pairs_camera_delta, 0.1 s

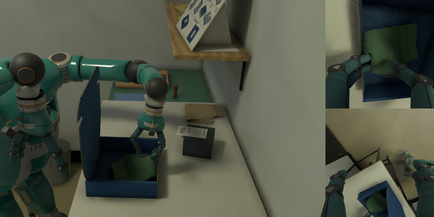R -293 129 872, -4 90 43, -90 -22 39, 126, tips 0 -75 146, 12 74 147, -12 74 147. L -55 146 1251, -16 89 42, -99 -15 -6, 35, tips 0 27 145, 12 -26 147, -12 -25 147. Base. Camera 765, 4 -90 -43

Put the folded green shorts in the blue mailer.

R: position x=+0 y=+0 z=+0 rotation rx=+0.0 ry=+0.1 rz=+0.1 | L: position x=+0 y=+9 z=+4 rotation rx=+0.1 ry=-0.2 rz=-0.1 grip=+1 thumb thumb_x=+0 thumb_y=+0 thumb_z=+0 index index_x=+0 index_y=+0 index_z=+0 middle middle_x=+0 middle_y=+0 middle_z=+0 | base forward=+0 left=+0 turn_left=+0.0
